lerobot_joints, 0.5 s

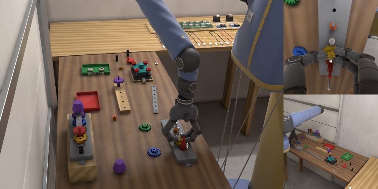R joints 98 -5 -117 111 -62 -4 24, 504 204 35, 2 1 -100, -100 -1 -2, 16, tips 0 -21 158, 15 17 160, -15 17 160. Torso joints 794. Base. Camera 884 1310 915, -17 -85 -50, -98 18 2
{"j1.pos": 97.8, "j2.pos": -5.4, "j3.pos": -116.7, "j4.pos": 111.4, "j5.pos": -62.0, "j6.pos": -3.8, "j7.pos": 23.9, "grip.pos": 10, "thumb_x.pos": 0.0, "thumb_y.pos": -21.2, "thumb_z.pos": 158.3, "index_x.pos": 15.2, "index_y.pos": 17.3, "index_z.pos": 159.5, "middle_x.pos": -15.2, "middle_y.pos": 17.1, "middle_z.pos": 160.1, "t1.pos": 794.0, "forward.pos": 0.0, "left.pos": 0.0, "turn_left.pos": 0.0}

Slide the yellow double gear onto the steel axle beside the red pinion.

{"j1.pos": 97.6, "j2.pos": -5.4, "j3.pos": -116.9, "j4.pos": 111.3, "j5.pos": -61.9, "j6.pos": -4.0, "j7.pos": 23.8, "grip.pos": 1, "thumb_x.pos": 0.0, "thumb_y.pos": -19.2, "thumb_z.pos": 157.3, "index_x.pos": 15.2, "index_y.pos": 16.3, "index_z.pos": 159.0, "middle_x.pos": -15.2, "middle_y.pos": 15.1, "middle_z.pos": 159.1, "t1.pos": 794.0, "forward.pos": 0.0, "left.pos": 0.0, "turn_left.pos": 0.0}
